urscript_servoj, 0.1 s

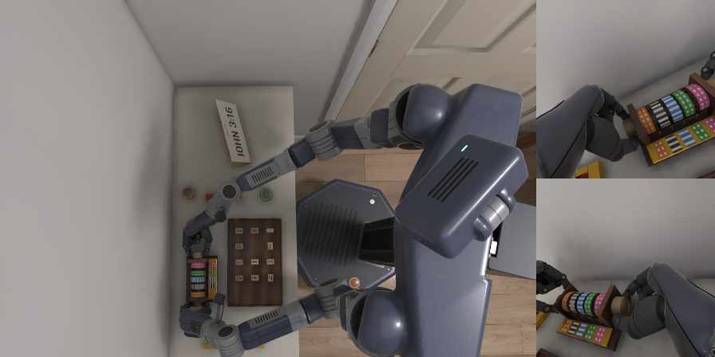R joints -10 35 -42 41 98 -24 -15, 526 195 39, -22 82 -53, 97 26 0, 13, tips 16 28 124, 16 67 125, 6 45 63, -10 43 56, -22 42 51. L joints 16 10 18 88 23 -67 -18, 485 345 42, 7 -25 -97, -97 -26 0, 15, tips 16 -26 124, 16 -67 125, 6 -45 63, -10 -43 56, -22 -42 51. Torso joints 658. Base. Camera 322 128 1405, 4 -15 -99, -97 -24 0
servoj([-0.1805, 0.6066, -0.7257, 0.7079, 1.7087, -0.4182, -0.2589]) # right
rq_move(219) # right
set_thumb([0.016, 0.028, 0.124]) # right
set_index([0.016, 0.067, 0.125]) # right
set_middle([0.006, 0.045, 0.063]) # right
set_ring([-0.010, 0.043, 0.056]) # right
set_little([-0.022, 0.042, 0.051]) # right
servoj([0.2835, 0.1730, 0.3147, 1.5377, 0.3937, -1.1664, -0.3158]) # left
rq_move(216) # left
set_thumb([0.016, -0.026, 0.124]) # left
set_index([0.016, -0.067, 0.125]) # left
set_middle([0.006, -0.045, 0.063]) # left
set_ring([-0.010, -0.043, 0.056]) # left
set_little([-0.022, -0.042, 0.051]) # left
set_torso([0.658])
set_base([0.000, 0.000, 0.0000])

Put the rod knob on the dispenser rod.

servoj([-0.1887, 0.6091, -0.7237, 0.7035, 1.7104, -0.4124, -0.2585]) # right
rq_move(255) # right
set_thumb([0.016, 0.033, 0.123]) # right
set_index([0.016, 0.061, 0.124]) # right
set_little([-0.021, 0.041, 0.052]) # right
servoj([0.2833, 0.1735, 0.3146, 1.5372, 0.3928, -1.1658, -0.3142]) # left
rq_move(255) # left
set_thumb([0.017, -0.036, 0.122]) # left
set_index([0.016, -0.058, 0.123]) # left
set_ring([-0.011, -0.043, 0.056]) # left
set_little([-0.021, -0.042, 0.051]) # left
